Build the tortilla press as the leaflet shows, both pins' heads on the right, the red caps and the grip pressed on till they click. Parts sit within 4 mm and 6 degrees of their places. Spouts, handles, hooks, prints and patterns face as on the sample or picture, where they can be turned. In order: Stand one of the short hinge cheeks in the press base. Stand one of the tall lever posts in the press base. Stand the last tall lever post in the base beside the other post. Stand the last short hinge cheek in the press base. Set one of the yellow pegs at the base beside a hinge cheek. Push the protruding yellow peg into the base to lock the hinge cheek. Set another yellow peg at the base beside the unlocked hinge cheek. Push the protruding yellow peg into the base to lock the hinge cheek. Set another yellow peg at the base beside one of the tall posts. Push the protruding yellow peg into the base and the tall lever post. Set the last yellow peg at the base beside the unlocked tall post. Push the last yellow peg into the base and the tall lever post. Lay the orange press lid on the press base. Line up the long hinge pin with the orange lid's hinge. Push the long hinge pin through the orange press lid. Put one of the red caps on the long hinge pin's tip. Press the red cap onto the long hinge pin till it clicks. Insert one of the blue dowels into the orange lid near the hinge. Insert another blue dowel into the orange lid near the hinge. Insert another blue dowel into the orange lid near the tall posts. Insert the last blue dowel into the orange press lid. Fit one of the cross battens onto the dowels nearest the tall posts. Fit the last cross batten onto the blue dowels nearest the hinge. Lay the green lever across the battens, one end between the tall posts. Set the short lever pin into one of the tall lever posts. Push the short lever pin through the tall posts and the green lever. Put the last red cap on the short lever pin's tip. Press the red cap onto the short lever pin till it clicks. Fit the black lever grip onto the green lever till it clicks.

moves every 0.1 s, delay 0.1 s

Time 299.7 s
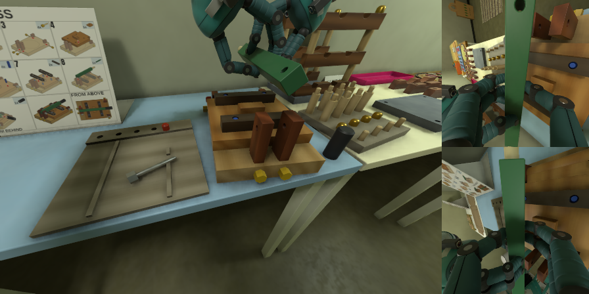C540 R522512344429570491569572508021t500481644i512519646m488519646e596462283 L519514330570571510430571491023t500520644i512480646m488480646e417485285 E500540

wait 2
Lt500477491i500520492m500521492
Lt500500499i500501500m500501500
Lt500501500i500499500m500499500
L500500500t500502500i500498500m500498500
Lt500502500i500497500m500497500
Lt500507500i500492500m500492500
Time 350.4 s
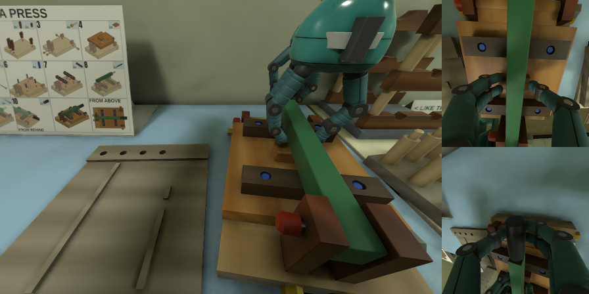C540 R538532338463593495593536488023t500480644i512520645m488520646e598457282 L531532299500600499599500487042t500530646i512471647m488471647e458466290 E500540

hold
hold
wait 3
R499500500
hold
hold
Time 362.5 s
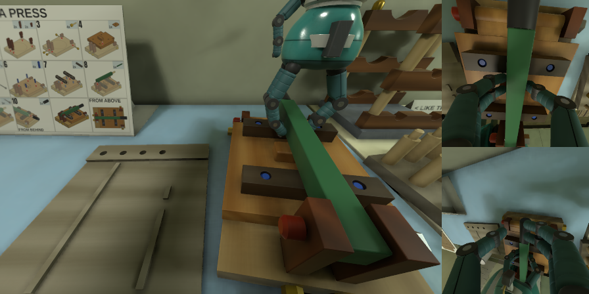C540 R541509347464593489593535489027t500477646i512521646m488521647e589451285 L531533306499599489600500490037t500527645i512474646m488473647e462468289 E500540

R514486486 L501489500m500495500
R515487486 L500477501
R516487485 L497465499t500501500
R516487484 L491458494
R516486484 L480457482
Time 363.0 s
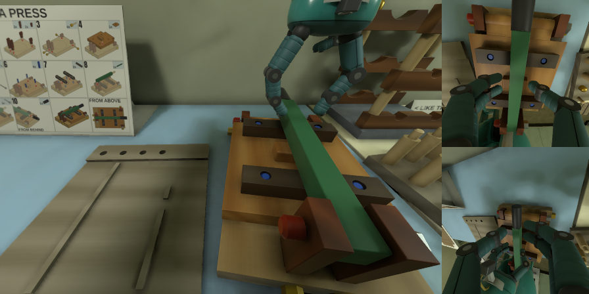C540 R550502338464593489593535489027t500477646i512521646m488521647e601445278 L529517304500599489600499490044t500531645i512470646m488470647e459460290 E500540

R516487484 L469460470
R514488485 L463465464
R513489487 L462470463
R512490489 L468477469
R511492490 L477484477
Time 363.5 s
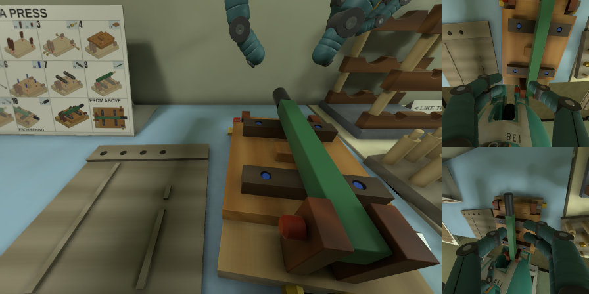C540 R557496331464593489593535489027t500477646i512521646m488521647e610442271 L511500287500600490600499490044t500531645i512470646m488470647e438450291 E500540

R506496494 L489491488
L497497496499500501500
R500500501
hold
hold
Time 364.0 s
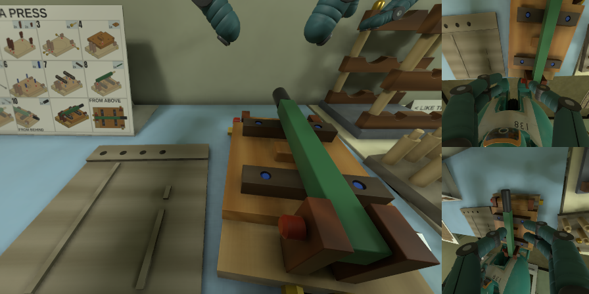C540 R558495330464593488593535489027t500477646i512521646m488521647e611441269 L509499285499599489600500490044t500531645i512470646m488470647e436449291 E500540

hold
hold
hold
hold
hold
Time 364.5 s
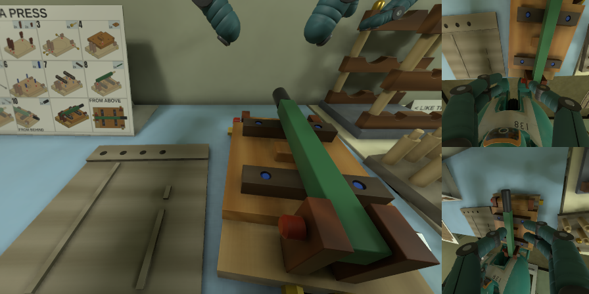C540 R558495330464593488593535489027t500477646i512521646m488521647e611441269 L509499285499599489600500490044t500531645i512470646m488470647e436449291 E500540

hold
hold
hold
hold
hold
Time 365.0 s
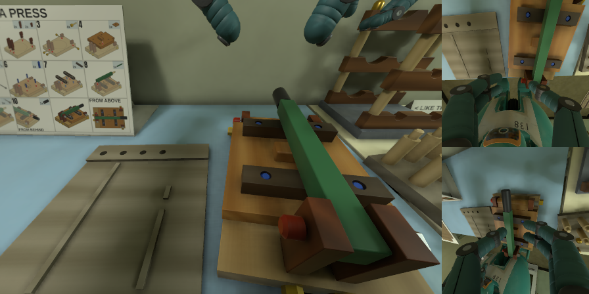C540 R558495330464593488593535489027t500477646i512521646m488521647e611441270 L509499285499599489600500490044t500531645i512470646m488470647e436449291 E500540

done
